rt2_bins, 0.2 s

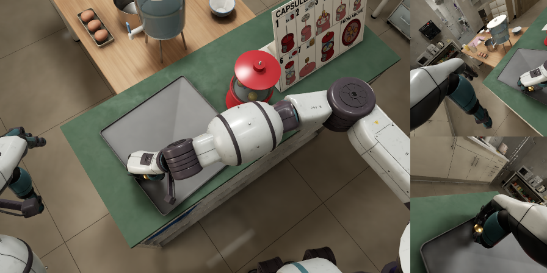R 523 497 28, 0 0 -100, 49 87 0, 20, tips 21 38 152, 34 79 154, 8 79 153. L 493 696 326, 0 0 -100, -100 0 0, 119, tips 21 14 152, 30 -130 154, 6 -130 154. Camera 271 401 962, 34 -10 -93, -21 -98 3

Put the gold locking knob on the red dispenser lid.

0 128 128 128 128 128 128 244 129 129 128 128 127 127 128 126 128 128 128 128 128 128 128 0 128 128 128 128 128 128 128 128 128
